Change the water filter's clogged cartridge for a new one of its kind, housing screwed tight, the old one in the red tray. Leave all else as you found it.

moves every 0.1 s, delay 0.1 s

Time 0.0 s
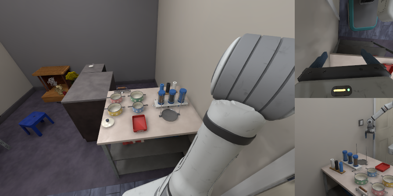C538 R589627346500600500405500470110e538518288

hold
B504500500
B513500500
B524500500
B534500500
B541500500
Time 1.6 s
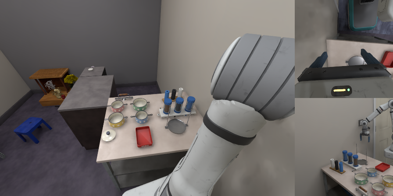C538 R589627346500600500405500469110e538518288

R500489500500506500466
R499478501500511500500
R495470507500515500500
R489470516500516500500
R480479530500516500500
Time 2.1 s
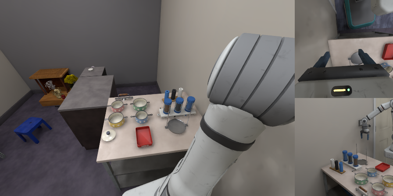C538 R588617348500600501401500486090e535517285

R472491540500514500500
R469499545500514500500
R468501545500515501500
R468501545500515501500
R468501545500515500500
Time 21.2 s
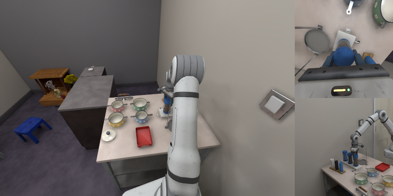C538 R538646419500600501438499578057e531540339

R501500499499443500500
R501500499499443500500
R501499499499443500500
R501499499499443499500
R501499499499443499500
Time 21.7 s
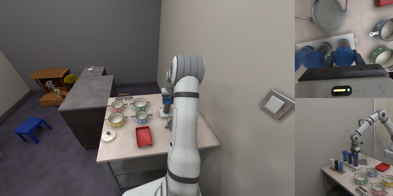C538 R538645419499600501401500486057e532540339

R502499499499443499500
R502499499499442499500
R502499499499442499500
R502499499500443499500
R502499499500443499500
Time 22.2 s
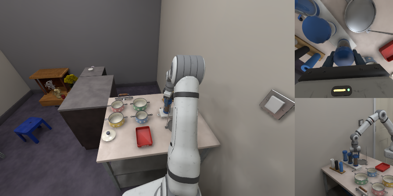C538 R538645419499600500462500407057e532540339

R502499499500443499500
R502498500500443499500
R502498500500444499500
R502498500500449499500
R502498500500458499500
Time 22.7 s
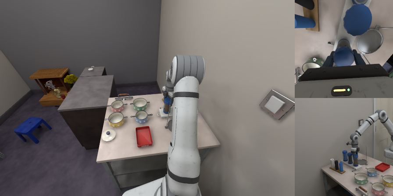C538 R538645419499600500559500420057e531540339

R502498500501475499500
hold
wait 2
R502498501501500500513
hold
hold
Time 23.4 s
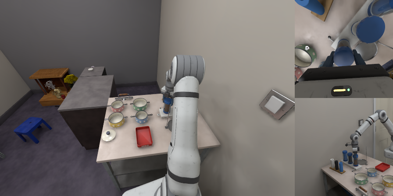C538 R538645419499600500581500442057e532540339

hold
hold
hold
R500500499500510500500
R500500499500526500500
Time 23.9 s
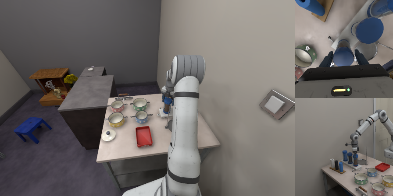C538 R538645419500600500581501441070e531540339

R500500500500540500500
R500500500499550500500
R500500500499555500500
R500500500500557499500
R500500500500557499500
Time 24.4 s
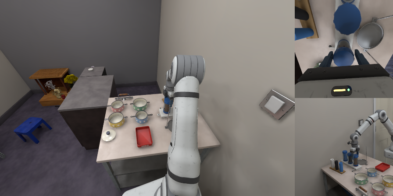C538 R538645419499600500521500402070e532540339

R500500500500557500500
R500500500500557500500
R500500500500557500500
R499500499500557500500
R500500500500557500500
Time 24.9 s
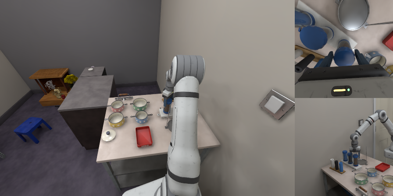C538 R538645419500600500426500433070e531540339

R500500500500557500500
R500500500500557500500
R500500500500557500500
R500499500500557500500
R500500500500557500500
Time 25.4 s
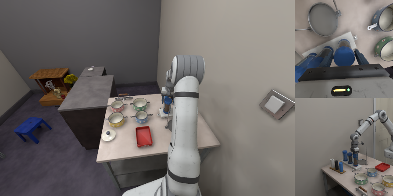C538 R538645419500600500405500530070e531540339

R500500499500557500500
R500500499500557500500
R500499500500557500500
R500500500500557500500
R500500500500557499500
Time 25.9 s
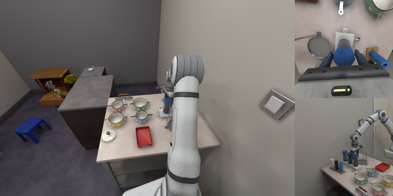C538 R538645419500600500477500597070e531540339

R500500500500557499500
R500500500500557500500
R501500500500554500500
R501500500500548500500
R500500500500534500500
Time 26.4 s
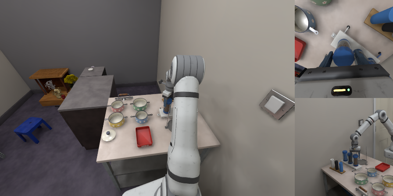C538 R538645419500600500572500570070e531540339

R500500500500517500500
hold
hold
R500500499501499500479
hold
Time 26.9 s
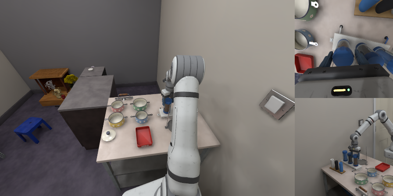C538 R538645419500600500590500544070e531540339

R500499500500500500500
hold
hold
hold
R501500501500491500500
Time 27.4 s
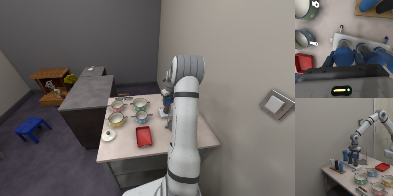C538 R538645419500600500590500544057e531540339

R501500501500474500500
R501500501500458500500
R501500500500448500500
R501500500500444500500
R500500500500443500500
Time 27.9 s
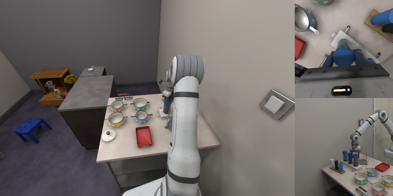C538 R538645419500600500555500583057e531540339

R500500500500443500500
R500500500500443500500
R500499500500443500500
R500499499500443500500
R500499499500442500500
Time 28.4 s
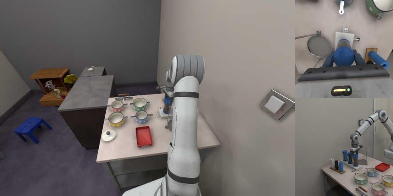C538 R538645419500600500456500590057e531540339

R500499499499442500500
R501499499499443500500
R501499499499443500500
R501499499499443500500
R501499499499443500500
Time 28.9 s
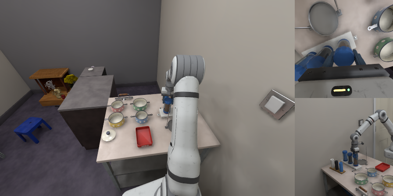C538 R538645419500600501400500507057e531540339

R501499499499443500500
R502498499499443500500
R502498499499443500500
R502498499499443500500
R502498499499443500500
